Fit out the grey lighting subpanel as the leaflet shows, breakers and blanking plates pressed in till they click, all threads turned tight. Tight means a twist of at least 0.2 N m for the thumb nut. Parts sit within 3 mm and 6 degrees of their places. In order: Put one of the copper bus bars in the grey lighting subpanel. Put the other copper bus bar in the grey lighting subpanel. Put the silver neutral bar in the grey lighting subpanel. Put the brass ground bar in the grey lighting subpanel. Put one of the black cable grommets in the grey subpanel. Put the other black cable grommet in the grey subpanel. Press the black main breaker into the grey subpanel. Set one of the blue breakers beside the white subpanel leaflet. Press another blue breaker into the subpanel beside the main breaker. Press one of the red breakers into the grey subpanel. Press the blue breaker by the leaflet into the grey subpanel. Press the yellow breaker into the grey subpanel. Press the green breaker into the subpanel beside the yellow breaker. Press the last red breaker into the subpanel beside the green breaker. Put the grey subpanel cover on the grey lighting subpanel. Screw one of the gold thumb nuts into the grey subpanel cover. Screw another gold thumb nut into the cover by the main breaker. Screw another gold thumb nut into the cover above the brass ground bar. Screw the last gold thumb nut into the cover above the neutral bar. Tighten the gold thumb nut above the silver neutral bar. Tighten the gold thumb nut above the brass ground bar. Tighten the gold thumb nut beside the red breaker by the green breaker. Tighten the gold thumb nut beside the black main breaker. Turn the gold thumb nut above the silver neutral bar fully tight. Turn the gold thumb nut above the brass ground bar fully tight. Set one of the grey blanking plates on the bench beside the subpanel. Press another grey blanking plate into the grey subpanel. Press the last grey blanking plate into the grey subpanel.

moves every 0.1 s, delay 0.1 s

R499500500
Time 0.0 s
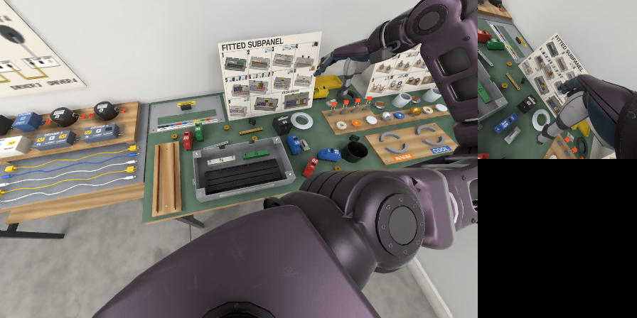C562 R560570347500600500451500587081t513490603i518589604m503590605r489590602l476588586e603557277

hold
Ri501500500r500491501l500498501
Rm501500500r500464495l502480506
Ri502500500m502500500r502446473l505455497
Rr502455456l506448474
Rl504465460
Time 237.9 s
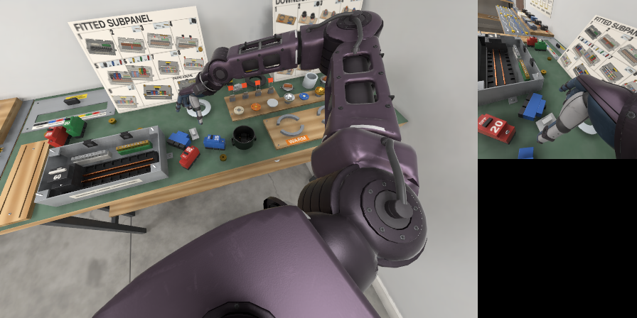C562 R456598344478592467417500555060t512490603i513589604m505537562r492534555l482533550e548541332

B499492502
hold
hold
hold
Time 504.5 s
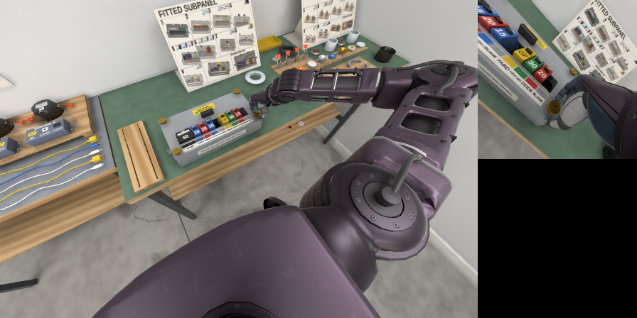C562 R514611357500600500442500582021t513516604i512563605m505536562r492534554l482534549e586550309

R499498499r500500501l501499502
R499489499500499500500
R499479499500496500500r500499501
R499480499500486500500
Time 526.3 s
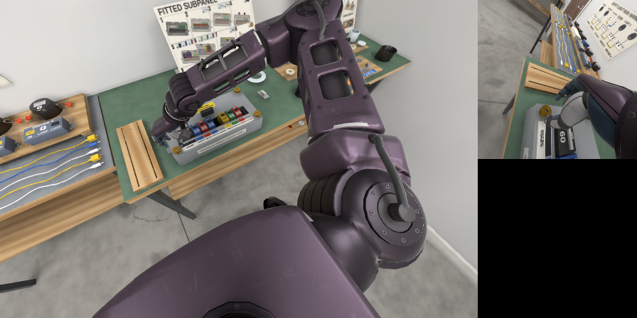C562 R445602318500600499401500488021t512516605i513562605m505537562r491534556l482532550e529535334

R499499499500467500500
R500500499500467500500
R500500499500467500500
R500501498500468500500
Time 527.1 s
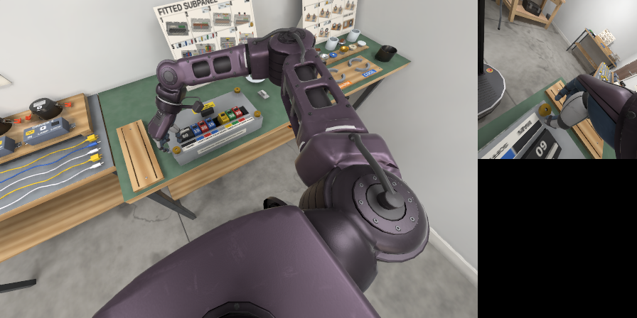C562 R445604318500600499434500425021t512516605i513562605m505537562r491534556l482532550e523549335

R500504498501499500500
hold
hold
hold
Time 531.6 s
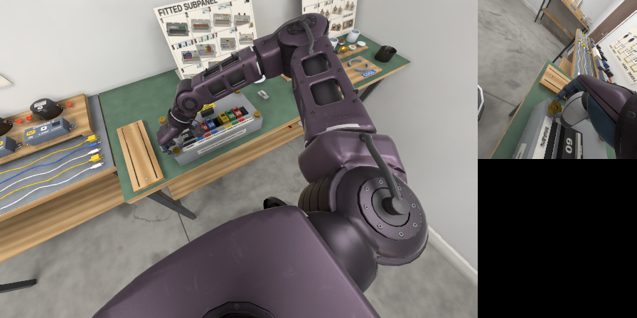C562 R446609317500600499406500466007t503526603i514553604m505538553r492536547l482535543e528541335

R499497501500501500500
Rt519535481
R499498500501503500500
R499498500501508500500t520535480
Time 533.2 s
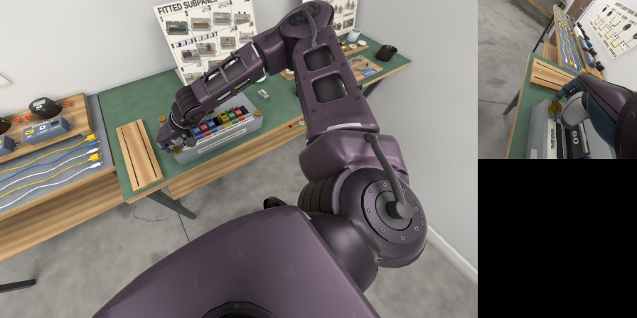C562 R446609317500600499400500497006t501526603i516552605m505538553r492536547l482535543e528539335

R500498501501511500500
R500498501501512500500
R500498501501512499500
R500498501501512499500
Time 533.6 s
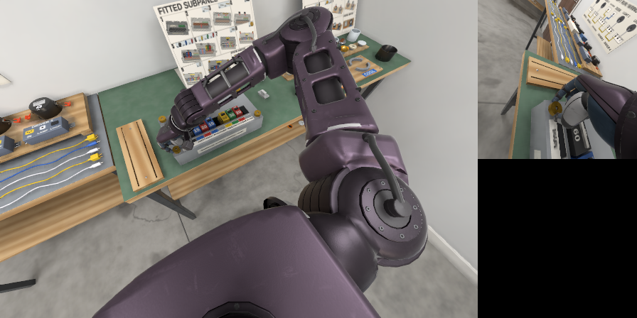C562 R446609317500600499400500510005t500527602i516551604m505538553r492536547l482535543e529541335

R500497502501511499500
R501497502501510500500e499501500
hold
hold
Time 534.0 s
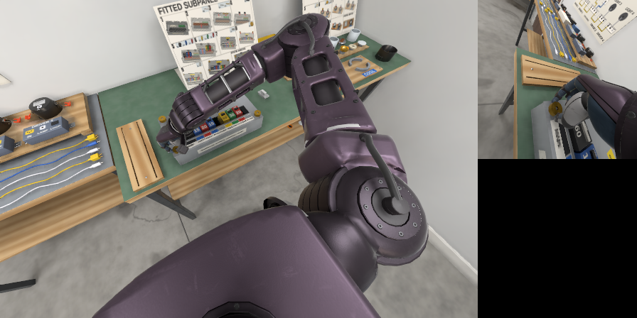C562 R446610317500600499402500522005t498527602i517551604m505538553r492536547l482535543e529543335

hold
Rt518527489i501476487
Rt508510499i499492497
Rt500499500i500501500
R501497502501502499500t501496500i500503500
Rt501495500i500505500
R501500500t508487502i499510501m500499504r500500503l500500501
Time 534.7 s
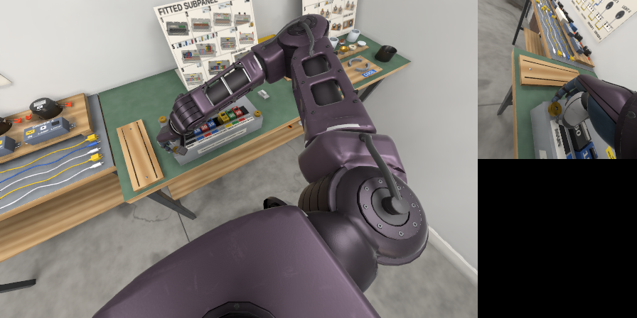C562 R446609318500600499403500523009t498525601i517555605m505538553r492536547l482535543e529543335

Rt510490503i498512501m500500505r500499503l501498504
Rt511494502i496510500m500500505r500498506l500499503
Rt508499501i497501500m500500505r500499504
Ri498497500m500499504l501499502
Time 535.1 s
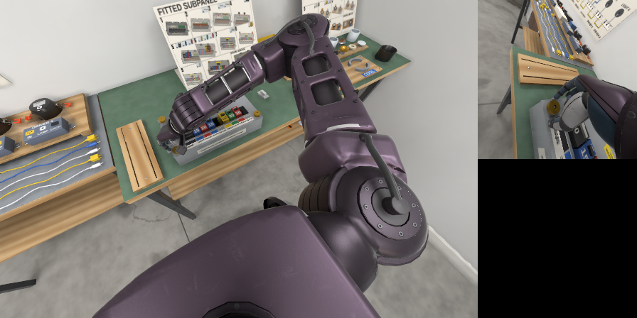C562 R446609318500600500403500524024t508515604i514566605m505537558r492534551l482534546e528543335

Rt503501500m500499504r500500502l501499503
hold
R499497499r500500502
R499487499500498500500l500500501
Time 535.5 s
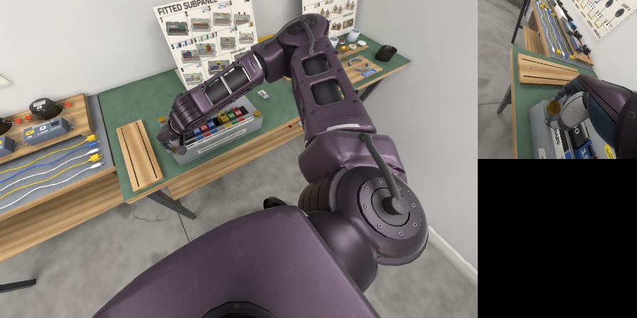C562 R446609318500600500403500524021t512516604i513563606m505536562r492534554l482533549e528543335

R499478500500494500500r500500501l500500501
R499479501500483499500
R496487505500474499500
R488494519500472500500
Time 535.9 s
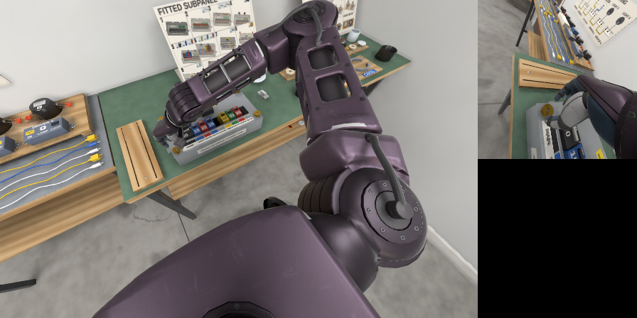C562 R446602318501600500400501509021t512516604i513563606m505536562r492534555l482533550e529535334

R479497534500475501500e487511501
R473499545500481501500e481531503
R470500550500487500500e472535501
R470500552500492500500e463527497
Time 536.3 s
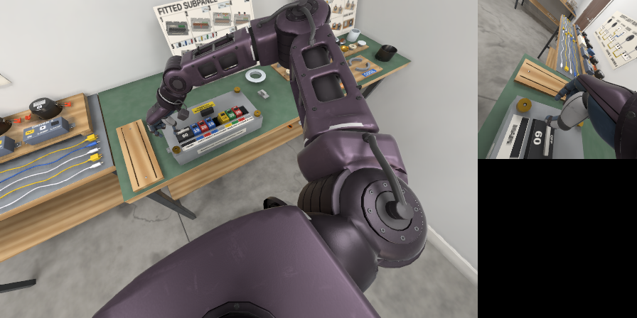C562 R437602333501600499403501478021t512516604i513563606m505536562r492534555l482533550e521543335

R470501549501494500500e455520492
R478505535501496501500
R489512517
R498512505
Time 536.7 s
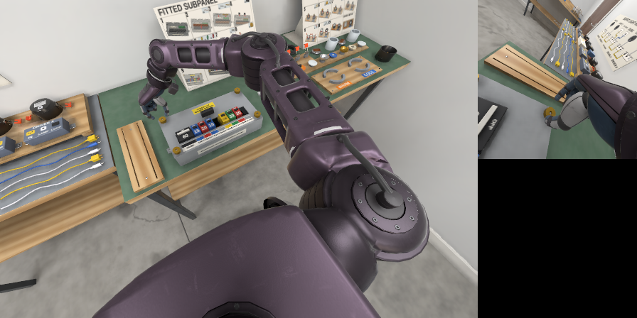C562 R428603350500600498405500470021t512516604i513563606m505536562r492534555l482533550e508551332

hold
hold
hold
hold
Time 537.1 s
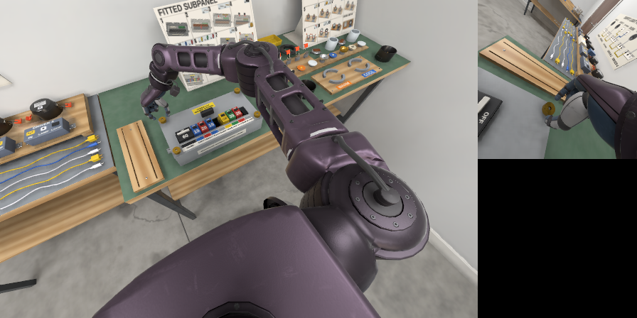C562 R427606351500600499404500470021t512516604i513563606m505536562r492534555l482533550e507552332

hold
R499505499
R499510498
R499511498
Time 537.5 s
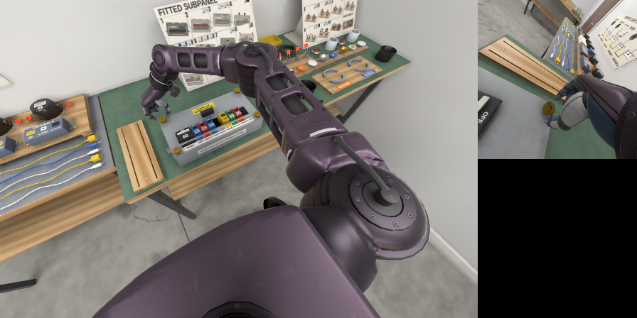C562 R427608351500600499404500471021t512516604i513563606m505536562r492534555l482533550e507553332

R500507498
hold
R500501499
hold
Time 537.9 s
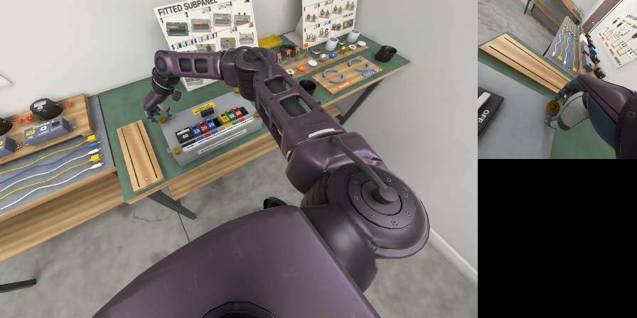C562 R427610351500600500404500470021t512516604i513563606m505536562r492534555l482533550e507555331

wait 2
Rt501511501i500488500
Ri500487500
Rt500511500i500490499
Rt500502499i500496499
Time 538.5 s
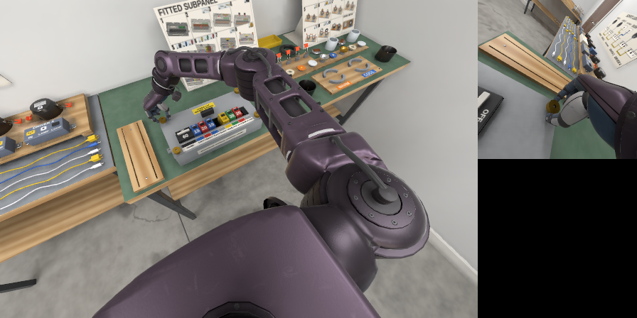C562 R427610351500600500404500470012t513522606i513556606m505536562r492534555l482533550e507555331

Rt502515495i503483494m500500499r500500499l500500499
Rt503528488i505471487m500500497r500500497l500500498
Rt505537481i508463479
Rm500500497l501500498
Rt506535482i507463479m500500497r500500498l501501498
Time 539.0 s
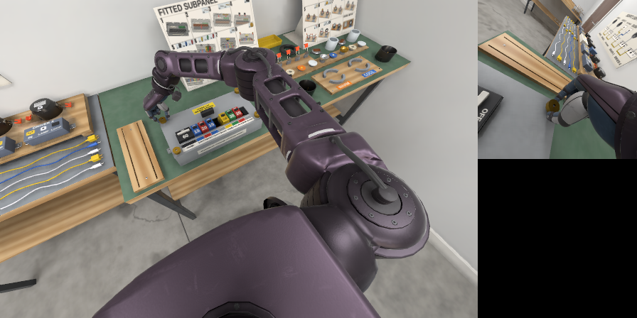C562 R427610351500600500404500471008t510525604i513554606m505536560r492534553l482533548e507555331

Rr500500498
Rt508534483m500500497r500500498l500500498
hold
Rt509533484i508464480m500500497r500500498l500500498
Rt509532484i507465481r500500498
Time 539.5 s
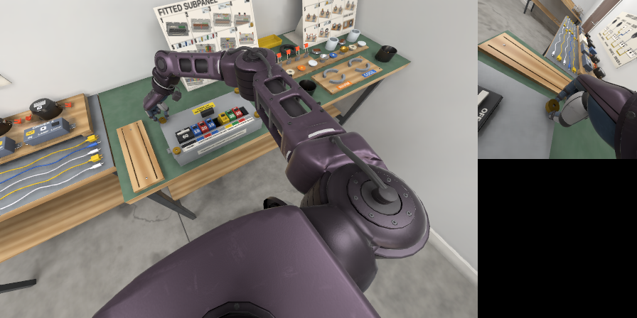C562 R427610351500600500404500471007t509526604i513554605m506537555r492534550l482533545e507555331

hold
R500499497500501500500t509531485i507467482m500501498r499501498l500501499
R500499496500508500500
R500499496500516499500
R500499497500521499500
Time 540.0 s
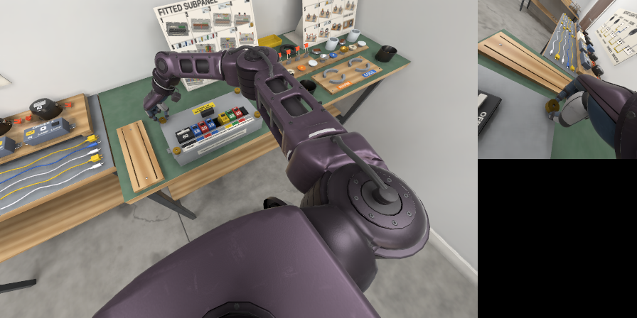C562 R427610351500600500402500481008t508526604i513553605m506538553r491535548l482534544e509553332

R500499497500521500500e508481503
R500499497500520500500
R500499497500518500500t514531485r500501499l500501499
R500498497500517500500
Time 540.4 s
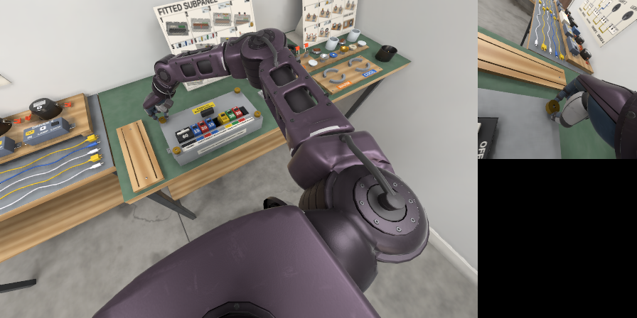C562 R427610351500600499400500508006t505526603i514552605m506538553r491535548l482534543e511546333

R500498497500515500500t517531485i506469483
R500498497500510500500
Rt519531485i506470484
Rt520531485
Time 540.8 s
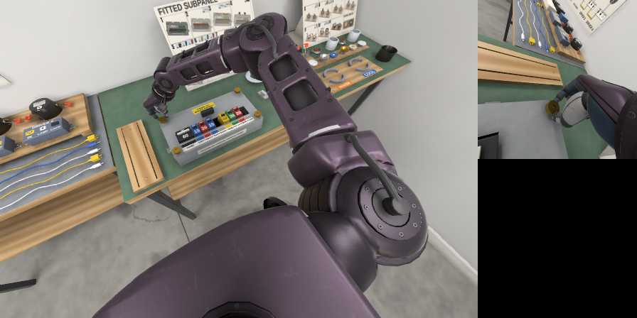C562 R427610351500600499402500521006t504527603i514552605m506538553r491536547l482535543e510542332

Rt520530485
Rt521530485i506471485
Rt512516495i502484494
Rt499500500i500499500
Rt500498500i500502500
Rt501496500i501504500
Rt505491501i500508500m500500502r500500501l500500501
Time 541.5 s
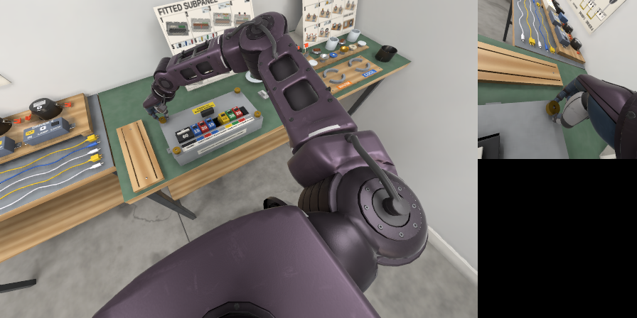C562 R427610351500600499402500521009t501525603i513555606m506538553r491536547l482535543e510542332

Rt509491501i500508499m500500505r500497503l501497503
Rt509493501i499505500r500498505l500499504
Rt506498501i499501500m500500505r500499503l500499505
Rt503501500m500500504r500500502l500500504
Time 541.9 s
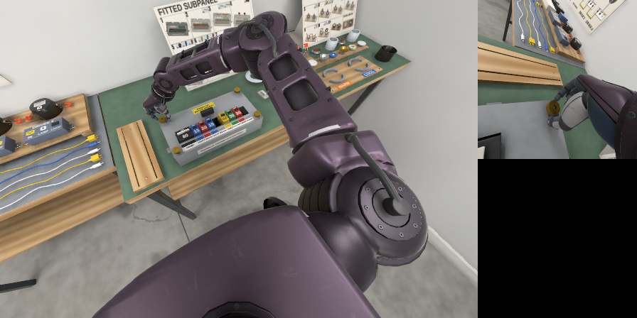C562 R427610351500600499402500522022t511516604i513562605m506537557r491534551l482533546e510542332

Rt501502500m500499504r500501503l501499503
Rl501499502
Rr500500503
R500500499500497500500r500500502
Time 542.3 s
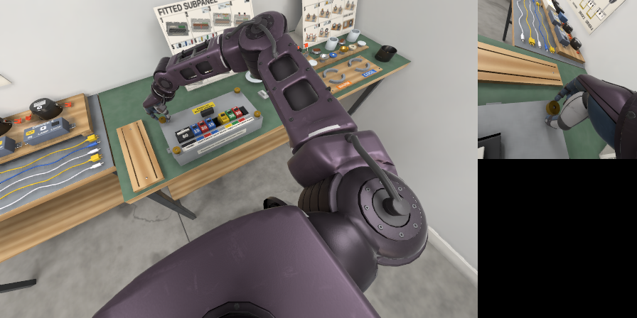C562 R427610351500600499402500522019t512517604i513562605m506536562r492534554l482533550e510541332

R500500498500491500500
R501500498500485500500m500500501r500500501
R501500499500481500500
R501500499500481500500
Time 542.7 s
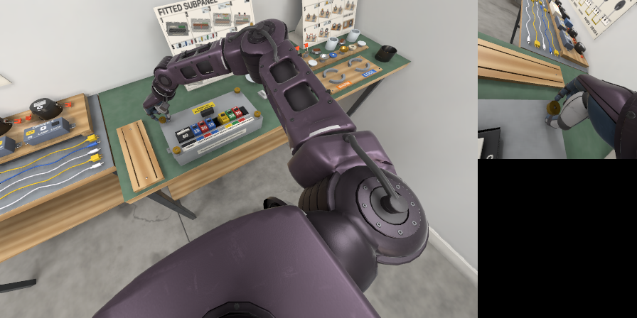C562 R427610351500600499400500508019t512517604i513562605m506536562r492534555l482532550e511547333

R500499498500484500500
R500499498501489500500
hold
hold
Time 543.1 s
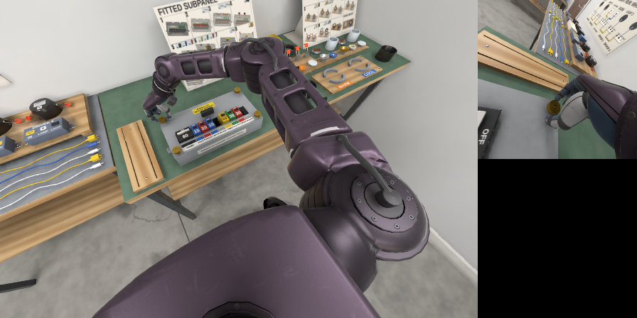C562 R427610351500600500401500488019t512517604i513562605m506536562r492534555l482532550e510551333

R500500499500500500500
hold
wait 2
Rt501511500i501488500
hold
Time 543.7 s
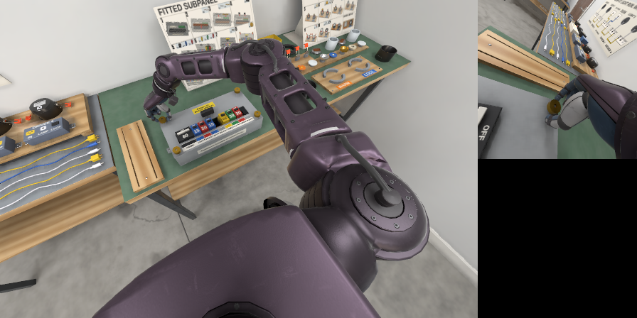C562 R428610351500600500401500487019t512517604i513561605m506536562r492534555l482532550e510551333

Rt500508500i500491500
Rt500507498i501491497m500500499r500500499
Rt502521492i504477490m500500497r500500497l500500498
Rt504533483i507467480l501500498
R500499498i506467481m500500497
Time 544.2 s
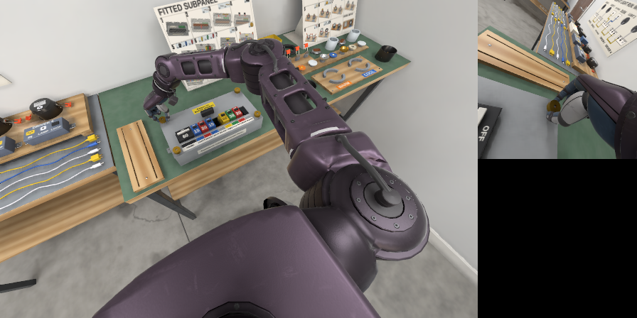C562 R428610351500600500401500487009t513524604i514555606m506536561r492534554l482532549e510551333

Rt504535482i506465480m500500497r500500498l501501498
Rt504534483r500500498
Ri507465481m500500497r500500498l500500498
Rr500500498l500500498
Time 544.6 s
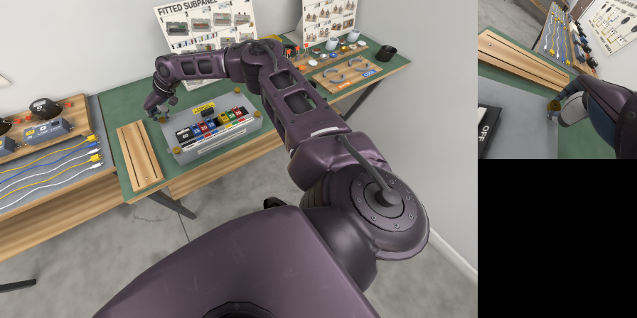C562 R428610351500600500401500487008t513525604i513555605m506537557r492534551l483533546e511551332

hold
Rm500500498r500500498l500500498
R500499499500501500500
R500499499500509500500
R499499498500517500500m500501498r500501499l500501499
R499499498500520500500
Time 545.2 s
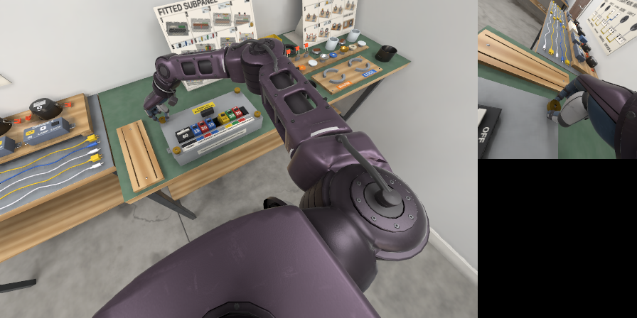C562 R428610351500600499400500495008t512525604i513555605m506537554r492534549l482533544e511549333

R499498499500520500500e497475499
R499498499500519500500
R499498500501518500500r500501499l500501499
R500499500501517500500t511535482e494484497
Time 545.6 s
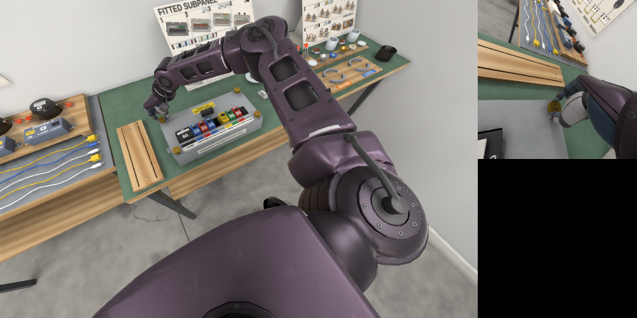C562 R427610351500600499402500522008t507525603i514554605m506538553r492535548l482534543e510540332

R500498500500515500500e497491498
R500498501500510500500
hold
R500498501t516535482i505467482r499501499
